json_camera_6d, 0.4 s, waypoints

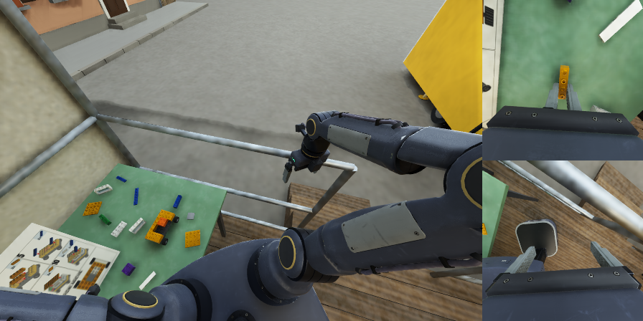R 212 49 611, 0 62 78, 94 -27 21, 110. L -429 546 568, 0 62 78, 100 -3 3, 15. Base. Camera 804, 0 -62 -78
{"right": {"position": [0.212, 0.049, 0.611], "rotation": [-0.339, -0.737, 0.584, 0.941, -0.265, 0.211], "gripper": 0.110}, "left": {"position": [-0.429, 0.546, 0.568], "rotation": [-0.044, -0.784, 0.620, 0.999, -0.033, 0.029], "gripper": 0.015}, "base": [0.000, 0.000, 0.000]}

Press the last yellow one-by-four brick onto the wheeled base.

{"right": {"position": [0.212, 0.049, 0.610], "rotation": [-0.339, -0.737, 0.584, 0.941, -0.265, 0.211], "gripper": 0.110}, "left": {"position": [-0.439, 0.496, 0.562], "rotation": [-0.010, -0.784, 0.620, 1.000, -0.007, 0.007], "gripper": 0.000}, "base": [0.000, 0.000, 0.000]}
